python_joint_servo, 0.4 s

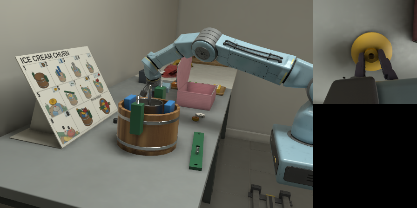R joints 6 72 -36 54 1 61 47, 707 -302 26, 0 -37 -93, -100 0 0, 28. Torso joints 515. Base. Camera 320 1040 407, 26 -92 -28, -95 -29 7
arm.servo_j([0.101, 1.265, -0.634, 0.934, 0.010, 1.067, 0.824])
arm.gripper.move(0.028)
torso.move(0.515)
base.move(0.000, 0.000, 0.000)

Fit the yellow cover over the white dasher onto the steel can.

arm.servo_j([0.099, 1.237, -0.639, 0.939, -0.003, 1.092, 0.809])
arm.gripper.move(0.018)
